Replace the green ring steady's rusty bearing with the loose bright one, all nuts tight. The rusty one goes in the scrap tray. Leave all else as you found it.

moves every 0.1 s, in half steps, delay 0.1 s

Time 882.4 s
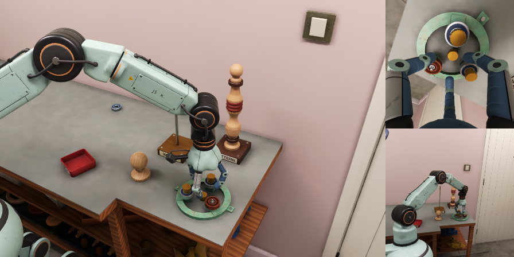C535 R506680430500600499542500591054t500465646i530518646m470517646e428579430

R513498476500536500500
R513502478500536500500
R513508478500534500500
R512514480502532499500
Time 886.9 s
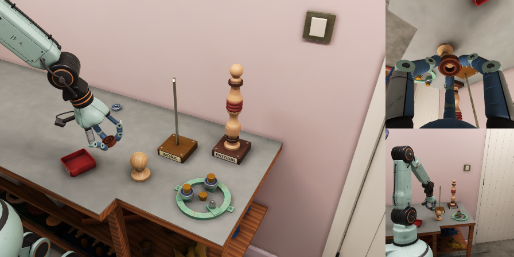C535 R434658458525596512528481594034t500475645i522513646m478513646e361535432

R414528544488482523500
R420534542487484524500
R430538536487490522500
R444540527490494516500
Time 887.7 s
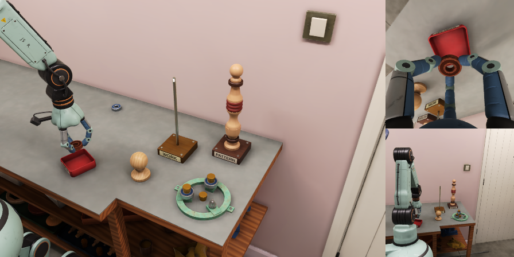C535 R404674473501600500514500599034t500475645i522513646m478513646e368539442

hold
R500502500
hold
R500500500500498500500
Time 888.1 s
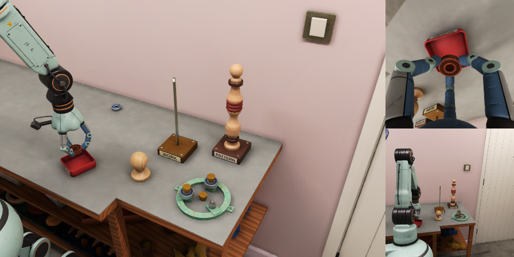C535 R403677473500600500514500599034t500475645i522513646m478513646e369539444

hold
hold
R500508497
R502518493
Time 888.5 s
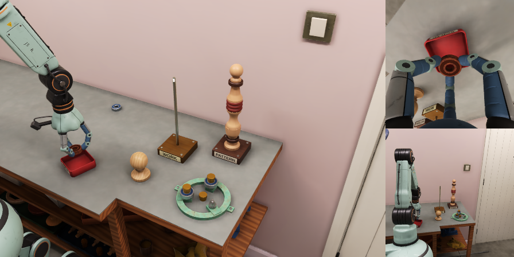C535 R403677473500600500513500599034t500475645i522513646m478513646e370540444

R502528490500498500500
R502532490500496500500
R499534493
R499532496500498500500
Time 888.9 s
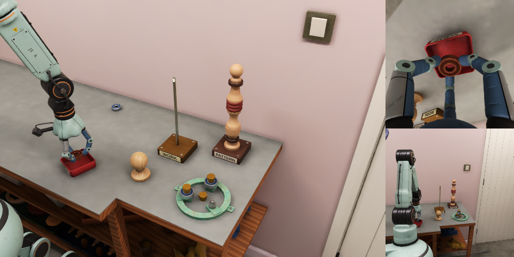C535 R404684471500600500511500599034t500475645i522513646m478513646e374543448

R500528497
R500524497
R500518500
R498512501
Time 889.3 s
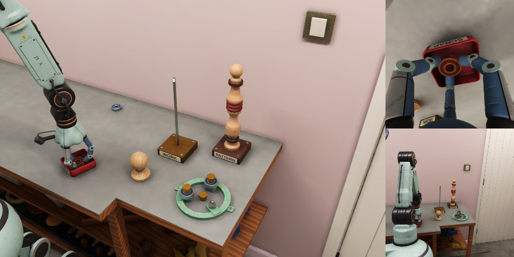C535 R404689470500600500511500599034t500475645i522513646m478513646e378545452

hold
R500502500
hold
hold
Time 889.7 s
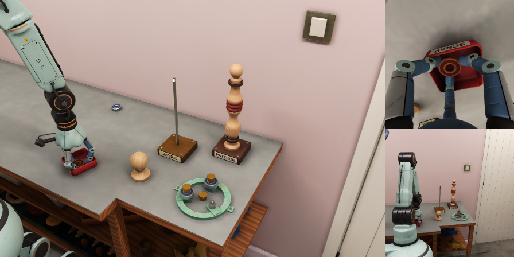C535 R403691470500600500511500599034t500475645i522513646m478513646e379546453

Rt500522489i471483482m529482481
Rt500508497i489494496m511493496
Rt500499500i501500500m499500500
Rt500497500i502501500m498502500
hold
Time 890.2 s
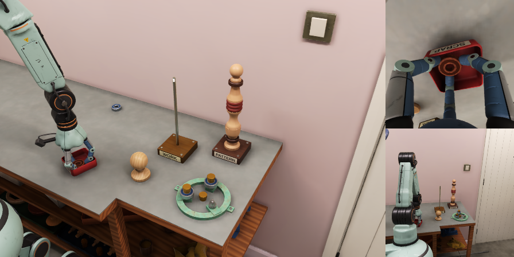C535 R404691471500600500511500599037t500473646i523514646m477513646e379546453

hold
Ri501501500m498501500
Rt500498500m498502500
R500498500
R500486500i502502499
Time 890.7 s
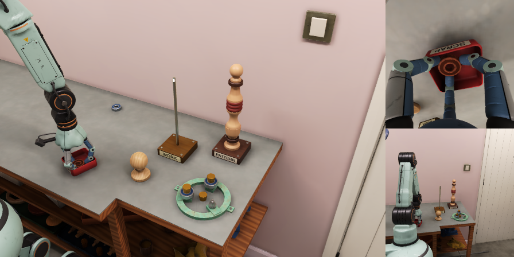C535 R403691470500600500511500599038t500473645i524513646m476513646e379546453

R500472503m498502500
R502458512
R504452526t500499501i501501501m499500500
R507458554503496497500i501500501
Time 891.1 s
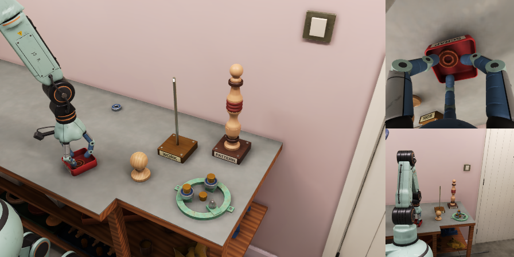C535 R404684472500600500511500599043t500471645i525515645m475515646e375543449

R512468582508492494500t500499501i501500501m499500501
R514480593513490491500t500499501
R515484598518486487500
R515488598521484485500
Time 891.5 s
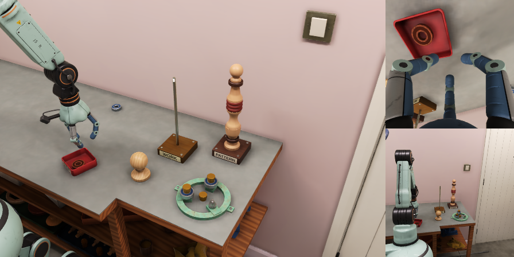C535 R407677492507599509503491600045t500469647i527516646m473516647e371542450

R515490600521484485500
R516494602520484486500
R516496599515484490500
R516496599512484492500
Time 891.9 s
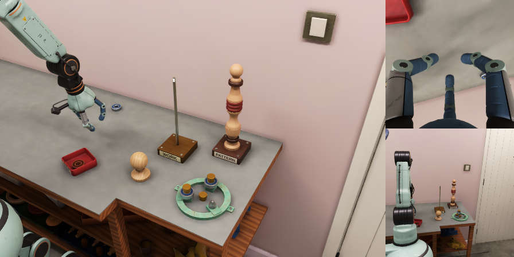C535 R410676512514597521491480598046t500469647i527516646m473515647e372544454

R517498601509486495500
R520500601498490501500
R520502604485490507500
R520504601478492511500
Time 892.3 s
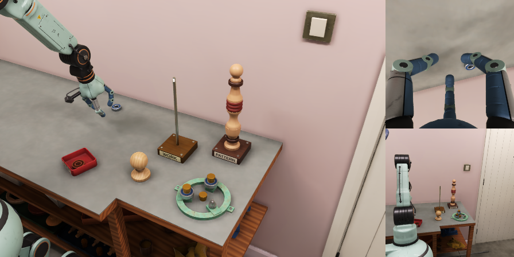C535 R415675536512597521481481596045t500469647i527515646m473515647e376554468

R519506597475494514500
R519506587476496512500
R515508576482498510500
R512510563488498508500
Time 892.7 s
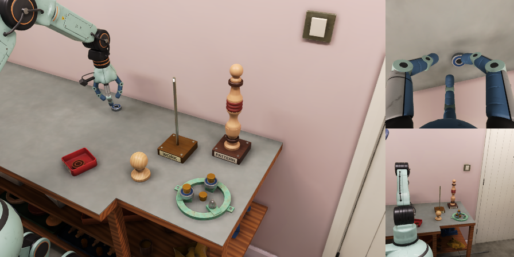C535 R418677555502600504479497598045t500469647i527515646m473515647e382573483

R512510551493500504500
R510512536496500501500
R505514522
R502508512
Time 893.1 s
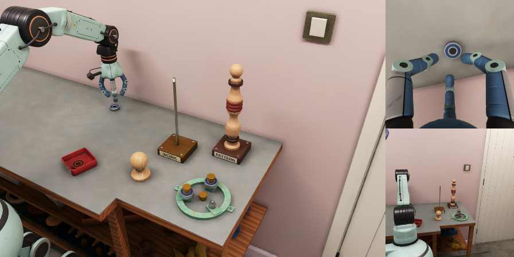C535 R420680562500600499478501598045t500469647i527515646m473515647e384585490

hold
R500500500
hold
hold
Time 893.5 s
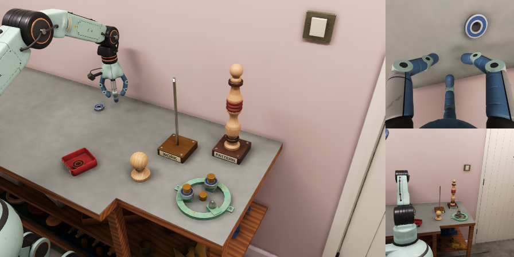C535 R420680563500600500478500598045t500469647i527515646m473515647e384585490

hold
R487502500t500496500i504502500m496502500
R472504501
R455506499
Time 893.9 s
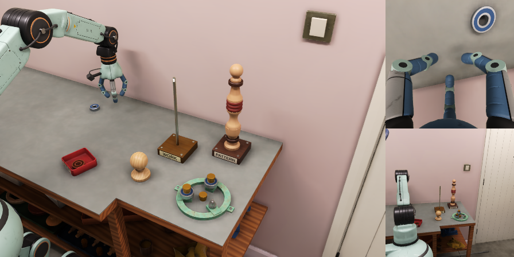C535 R417680563500600500478500598051t500466647i529517646m471517647e383584490

R443508498
R439508497
R438508498
R445508497
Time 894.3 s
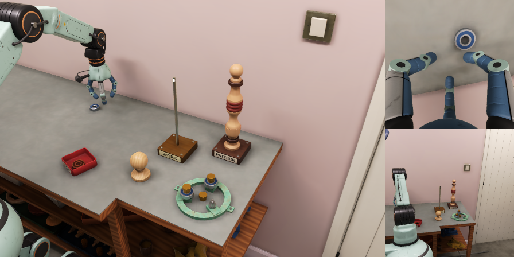C535 R406682563501600500478500598054t500465647i530518646m470517647e379580490

R455508499
R465506499
R476504499
hold
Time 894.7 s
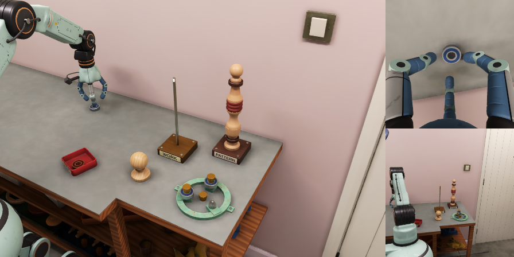C535 R396683563500600500478500598054t500465647i531518646m470517647e374578490

R497500500
hold
hold
R500512500
R500526500
